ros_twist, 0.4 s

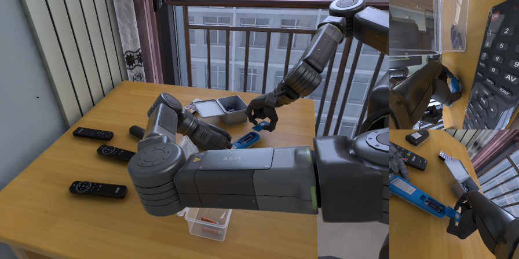R 432 -100 30, 0 0 -100, 99 -12 0, 12, tips 17 28 107, 18 65 108, 7 45 64, -10 42 57, -22 41 52. L 449 59 12, -8 -64 -76, 99 -12 0, 20, tips 14 -22 124, 14 -70 125, 7 -45 62, -10 -43 56, -22 -42 51. Base. Camera 51 587 573, 57 -59 -58, -74 -67 -5

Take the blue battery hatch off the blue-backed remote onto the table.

right_twist: {linear: {x: -0.005, y: -0.050, z: -0.068}, angular: {x: 0.00, y: 0.00, z: 0.00}}
right_gripper: {position: 0.000}
right_thumb: {thumb_x: 0.000, thumb_y: 0.000, thumb_z: 0.000}
right_index: {index_x: 0.000, index_y: 0.000, index_z: 0.000}
right_middle: {middle_x: 0.000, middle_y: 0.000, middle_z: 0.000}
right_ring: {ring_x: 0.000, ring_y: 0.000, ring_z: 0.000}
right_little: {little_x: 0.000, little_y: 0.000, little_z: 0.000}
left_twist: {linear: {x: 0.000, y: -0.001, z: 0.000}, angular: {x: 0.00, y: 0.00, z: 0.00}}
left_gripper: {position: 0.006}
left_thumb: {thumb_x: 0.003, thumb_y: -0.003, thumb_z: -0.002}
left_index: {index_x: 0.000, index_y: 0.000, index_z: 0.000}
left_middle: {middle_x: 0.000, middle_y: 0.000, middle_z: 0.000}
left_ring: {ring_x: 0.000, ring_y: 0.000, ring_z: 0.000}
left_little: {little_x: 0.000, little_y: 0.000, little_z: 0.000}
cmd_vel: {linear: {x: 0.000, y: 0.000}, angular: {z: 0.000}}
